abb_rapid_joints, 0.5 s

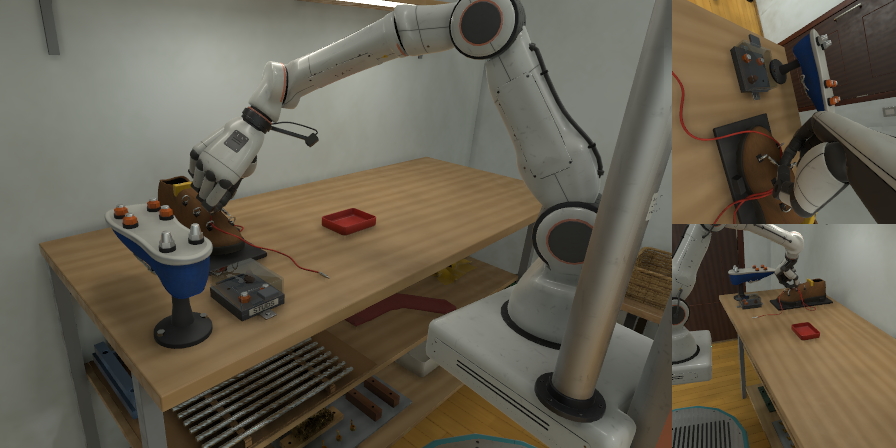R joints -26 26 87 25 61 -147, 626 389 100, 49 14 -86, -53 83 -16, 0, tips 25 57 155, 27 74 157, 10 63 94, -14 59 84, -31 58 76. Torso joints 390. Base. Camera -268 726 445, 75 -55 -37, -58 -82 4
MoveAbsJ [-25.7,25.7,87.3,24.9,61.1,-147.0], vmax, fine, tool0;
g_MoveTo 0.0;
Set_thumb [24.6,56.8,155.1];
Set_index [26.8,74.3,157.0];
Set_middle [9.5,62.9,94.0];
Set_ring [-14.2,59.4,83.8];
Set_little [-30.8,57.7,76.0];
Set_torso [389.6];
Set_base [0.0,0.0,0.0];

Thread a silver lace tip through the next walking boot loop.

MoveAbsJ [-25.3,25.3,89.1,26.9,59.5,-151.0], vmax, fine, tool0;
Set_thumb [24.5,59.7,153.2];
Set_index [26.8,71.3,156.0];
Set_middle [9.6,62.7,95.3];
Set_ring [-14.2,59.1,84.7];
Set_little [-29.8,57.0,77.2];
Set_base [0.0,-0.1,0.0];
